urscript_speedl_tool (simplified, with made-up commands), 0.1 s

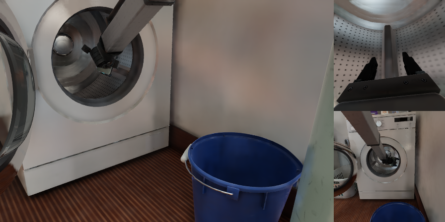R -234 257 1188, -4 35 94, 30 -89 35, 71. Camera 627, 1 36 93, 100 -3 0

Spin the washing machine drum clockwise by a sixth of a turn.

speedl(in_tool([-0.042, -0.013, 0.095, -0.09, -0.15, 0.19]), a=5)
rq_move(76)
